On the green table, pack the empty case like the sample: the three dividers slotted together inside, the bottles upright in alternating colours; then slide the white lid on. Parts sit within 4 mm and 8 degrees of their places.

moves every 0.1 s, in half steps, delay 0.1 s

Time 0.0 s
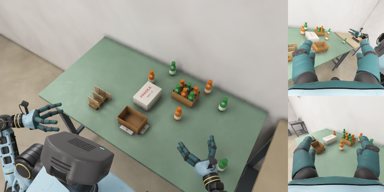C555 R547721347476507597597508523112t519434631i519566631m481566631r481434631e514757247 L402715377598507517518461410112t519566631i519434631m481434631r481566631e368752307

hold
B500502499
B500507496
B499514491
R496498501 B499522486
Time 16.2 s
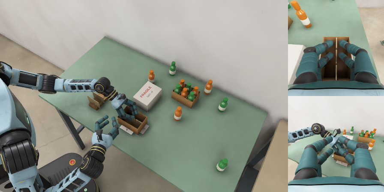C555 R456726380515516597599501484014t519485631i519515631m481515631r481485631e389757299 L479761409569557455446499416014t519515631i519485631m481485631r481515631e366743444

R486530605478460490500e607492522 L507424583500482500500
R482532606477460491500e603490536 L510428599500484500500
R480534608477460491500e599488547 L510434606500486500500
R476536606477460491500e596484555 L511436610500488500500
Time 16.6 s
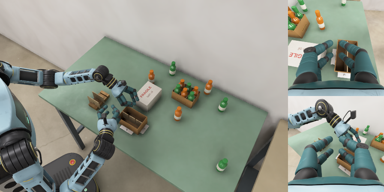C555 R454732399494528596600494508014t519485631i519515631m481515631r481485631e407756304 L481749425573557462454499411014t519515631i519485631m481485631r481515631e367738451

R473536601478462490500e587482563 L510438612500486500500
R470536595478462490500e579480570 L510438612502486499500
R466534591478460490500e570476574 L510440612502484499500
R464532585478460490500e564472580 L510440609502484499500
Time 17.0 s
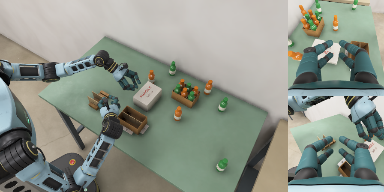C555 R449739415474541588594491532014t519485631i519515631m481515631r481485631e420753315 L483739444576557468461500408014t519515631i519485631m481485631r481515631e369732457

R460532580478460490500e554470583 L511444603500484500500
R456534576478462490500e545470582 L509452589500486500500
R452534571478462490500e538468583 L507462567500490500500
R447536571478462490500e528468586 L502474543
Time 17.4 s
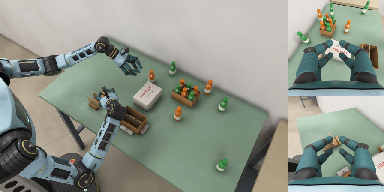C555 R442745429458553574584492554014t519485631i519515631m481515631r481485631e428748329 L485731460578557474469499405014t519515631i519485631m481485631r481515631e371724461

R439542574478462490500e519468591
R437550574478462490500e510468593
R440554568478462490500 L497498500502498499500
R453552553479464491500
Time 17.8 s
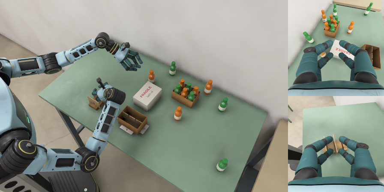C555 R432754441446564555569496572014t519485631i519515631m481515631r481485631e431742344 L486729463578557475470500405014t519515631i519485631m481485631r481515631e371723462

R469544534482468491500
R483532517486476493500
R491520505
R497510500
